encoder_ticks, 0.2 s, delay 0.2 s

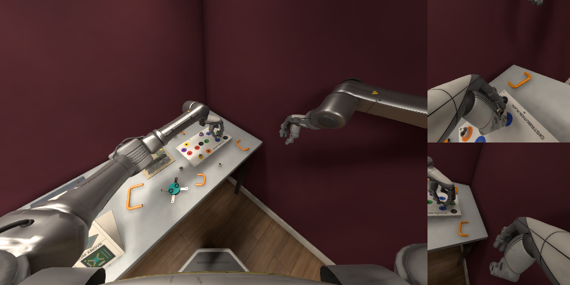R joints 58 84 -58 115 -115 61 -122, 567 -318 1015, -4 7 -100, 100 -7 -4, 30, tips 15 28 134, 25 74 135, 7 73 135, -11 44 71. L joints 57 17 -45 64 72 -59 -17, 741 -29 866, -11 -12 -99, -50 87 -5, 11, tips 16 -35 134, 26 -63 135, 6 -62 135, -11 -46 60. Torso joints 760. Base. Camera 136 -3 1457, 68 0 -73, -1 -100 0
2710,3004,1384,3358,742,2738,662,30,15,28,134,25,74,135,7,73,135,-11,44,71,2700,2245,1534,2781,2862,1372,1850,11,16,-35,134,26,-63,135,6,-62,135,-11,-46,60,760,0,0,2048

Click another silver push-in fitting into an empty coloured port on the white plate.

2710,3004,1384,3358,742,2738,662,29,15,27,134,25,74,135,7,74,136,-11,44,70,2694,2236,1531,2760,2860,1385,1833,0,12,-47,130,24,-56,133,6,-57,133,-11,-46,60,760,0,0,2048
